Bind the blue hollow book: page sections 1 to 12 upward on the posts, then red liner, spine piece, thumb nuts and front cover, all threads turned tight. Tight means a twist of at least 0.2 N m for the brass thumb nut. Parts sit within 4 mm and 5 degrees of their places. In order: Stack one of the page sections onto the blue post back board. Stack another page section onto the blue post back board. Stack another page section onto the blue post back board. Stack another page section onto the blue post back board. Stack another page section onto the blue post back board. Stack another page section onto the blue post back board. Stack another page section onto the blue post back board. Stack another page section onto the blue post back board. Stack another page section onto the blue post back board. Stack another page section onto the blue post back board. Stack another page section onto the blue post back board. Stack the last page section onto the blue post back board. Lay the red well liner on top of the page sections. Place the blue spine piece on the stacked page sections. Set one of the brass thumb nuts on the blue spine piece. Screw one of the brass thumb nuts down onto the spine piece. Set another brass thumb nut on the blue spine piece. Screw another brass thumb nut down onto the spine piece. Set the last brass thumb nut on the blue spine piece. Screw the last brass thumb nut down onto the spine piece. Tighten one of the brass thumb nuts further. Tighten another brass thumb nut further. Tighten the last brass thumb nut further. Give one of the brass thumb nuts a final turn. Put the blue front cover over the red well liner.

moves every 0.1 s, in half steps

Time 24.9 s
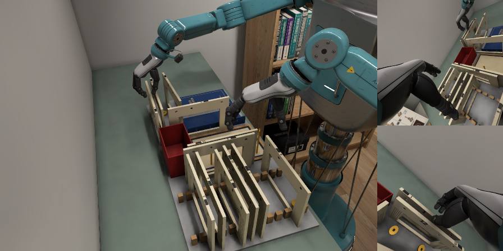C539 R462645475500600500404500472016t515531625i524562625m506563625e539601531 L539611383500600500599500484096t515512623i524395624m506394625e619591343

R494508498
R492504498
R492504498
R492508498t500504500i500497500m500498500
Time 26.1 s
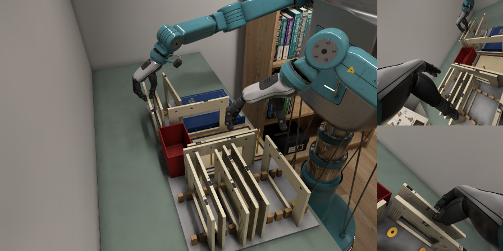C539 R460649474500600500404500472004t515538624i524556626m506557625e540602528 L539611383500600500599500484096t515512623i524395624m506394625e619591343

Rt502519493i498490496m499492496
Ri498490496m499492496
R500500500
R500496500
R500488500
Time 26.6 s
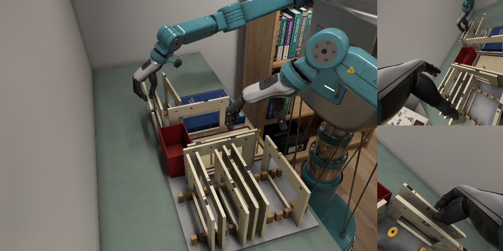C539 R461649474500600500404500472003t515538624i524556626m506556625e540602528 L539611383500600500599500484096t515512623i524395624m506394625e619591343

R500482500
R500484500
R500488500
hold
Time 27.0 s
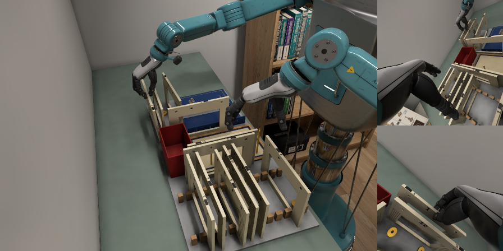C539 R461646474500600500404500472003t515538624i524556626m506556625e539601529 L539611383500600500599500484096t515512623i524395624m506394625e619591343

hold
hold
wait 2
R500498500499502502500 Lt500495501i500508501m500506500
R502496501497502503500 L499500504496502501500t500489501i500514501m500511500
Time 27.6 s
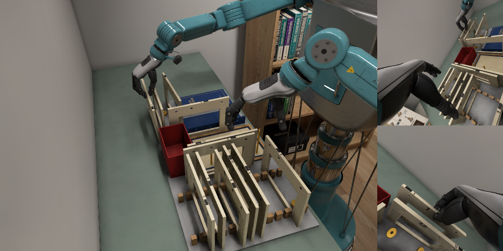C539 R461645474499600499404499473003t515538624i524556626m506556625e539601529 L539611383500600500599500484096t515509624i524400625m506397625e619591343

R504494501496504505500 L498502514489504503500t500489501i500514500m500512500
R503486503496504507500e502498521 L496504526480506504500t500487500i500511500m500512500
R501468502e497486518 L495506538472508504500t500488500i500512500m500512500
R502444501 L493508544467512507500t500488500i500512500m500512500
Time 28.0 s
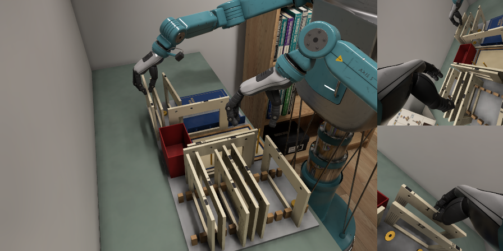C539 R461641474495600497403494475003t515538624i524556626m506556625e539600533 L538612389497599483598500479064t515493624i524417625m506413625e614591345

R500424500 L492510546466512508500t500488500i500505500m500512500
R500412500t503519493i498490496 L492510546466512508500t500496500i500504500m500505500
R500406500500500500500 L494512546466512508500t500497500m500505500
R500406500 L494510546465512510500t500502500i500501500m501500500
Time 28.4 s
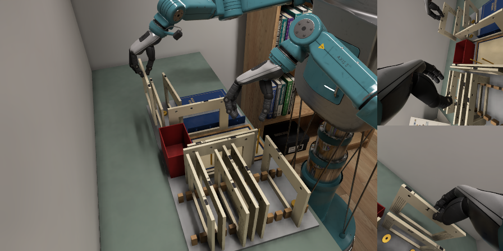C539 R461622474495600497403494475003t515538624i524555626m506556625e537593533 L536614398487591460596500470049t515486624i524422625m506422625e604592350

R501406498 L492510546465512512500t500496500i500502500m500503500
R502408499 L493512544465512512500t500499500i500501500m500501500
R506412494500498500500 L495512544465512512500t500496500i500502500m500502500
R515424484500492500500 L495512544467512513500t500490499i499506500m500505499
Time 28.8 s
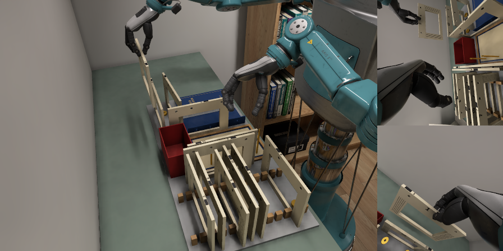C539 R462605474495600497403494474003t515538624i524555626m506556625e536583531 L534616405477578442593500463046t515485624i524423625m506423625e594592358

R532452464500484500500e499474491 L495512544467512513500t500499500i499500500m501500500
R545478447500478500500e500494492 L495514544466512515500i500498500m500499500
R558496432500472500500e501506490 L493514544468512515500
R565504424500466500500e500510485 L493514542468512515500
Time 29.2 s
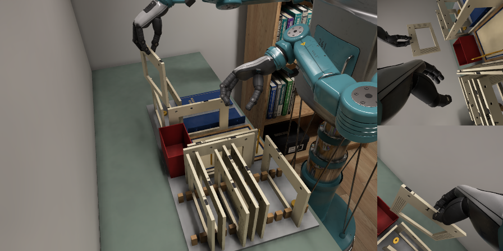C539 R472599461495600496410494457003t515538624i524555626m506556625e536581528 L532618415462556427589500454045t515483624i524423626m506424625e586593367

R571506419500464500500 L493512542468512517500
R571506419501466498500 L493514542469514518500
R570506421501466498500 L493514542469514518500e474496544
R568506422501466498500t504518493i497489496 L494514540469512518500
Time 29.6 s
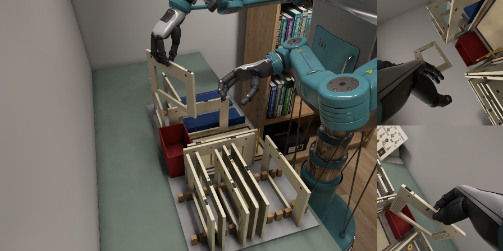C539 R487600444497600496424495435003t515538624i524555625m506556625e536583523 L530620424449532420584500446045t515483624i524423626m506423625e580593377

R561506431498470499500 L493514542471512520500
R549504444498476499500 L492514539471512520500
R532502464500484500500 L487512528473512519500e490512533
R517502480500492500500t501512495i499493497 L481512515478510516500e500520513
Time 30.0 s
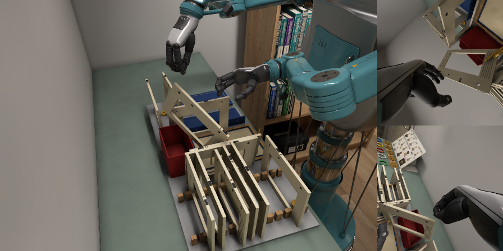C539 R496601434497600495435495424000t516545622i523552625m506551622e537584516 L528621431439507421579500439045t515483624i524423626m506423625e576594386

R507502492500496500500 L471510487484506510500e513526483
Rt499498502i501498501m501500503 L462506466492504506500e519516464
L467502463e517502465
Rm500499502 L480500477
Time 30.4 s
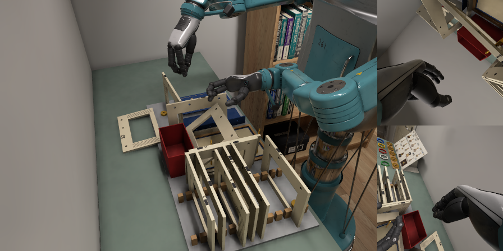C539 R497601433497600495436495424000t516543624i525553626m506551625e537584516 L521622426437500422578500437045t515483624i524423626m506423625e579598381

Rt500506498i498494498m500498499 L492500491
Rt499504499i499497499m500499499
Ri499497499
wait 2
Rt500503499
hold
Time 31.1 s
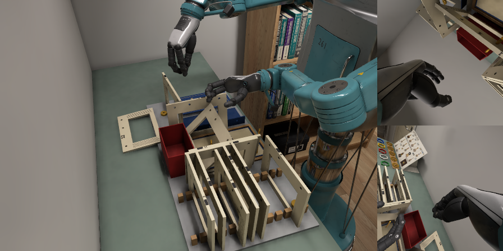C539 R497601433497600495436495424000t516543624i524551626m506551625e537584516 L520622425437501422578500437045t515483624i524423626m506423625e580597380

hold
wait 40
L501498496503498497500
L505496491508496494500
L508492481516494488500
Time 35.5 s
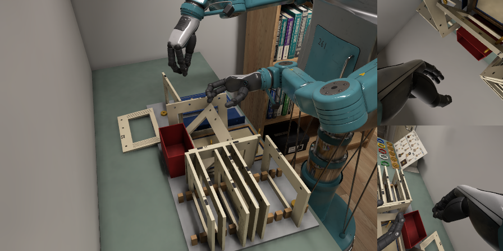C539 R497601433497600495436495424000t516543624i524551626m506551625e537584516 L521622424439506421579500439045t515483624i524423626m506423625e580597379

L510488474524490482500
L512486468527488481500
R500502500 L514486469529488480500
R506508502497502503500t500499499i500501499m500503500 L514486469531488480500
